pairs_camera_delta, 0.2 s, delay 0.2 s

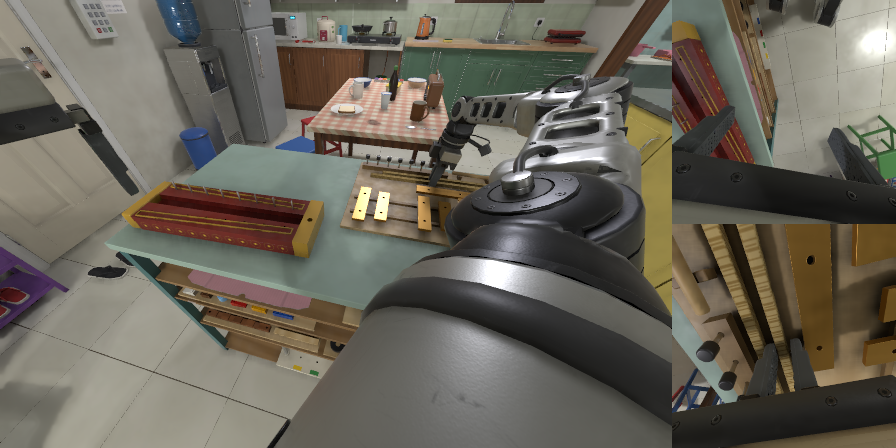R 305 -138 712, -12 69 72, -25 68 -69, 17. L -288 -16 236, 0 71 70, -63 54 -55, 110. Base. Head -51 44. Camera 429, 0 -71 -70

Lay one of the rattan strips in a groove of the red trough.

R: position x=+0 y=-6 z=-5 grip=-17 | L: position x=+0 y=+0 z=+0 | base forward=+0 left=+0 turn_left=+0.0
